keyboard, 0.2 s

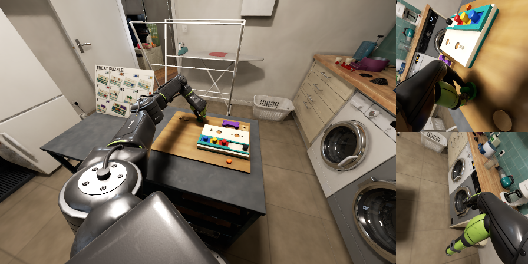R 473 162 -42, 0 100 0, 71 0 71, 96, tips 15 -12 123, 21 106 124, 4 106 125, -13 107 122, -28 104 102. L 11 457 641, 18 96 21, -76 0 64, 3, tips 15 -33 124, 16 -59 126, 7 -44 70, -10 -40 62, -21 -40 56. Base. Head 45 42. Camera 507, 0 67 74, 100 0 0

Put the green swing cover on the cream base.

L> d4 r30 s5 q4 x3 middle 0 0 -1 ring 0 0 -1 little 0 1 -1
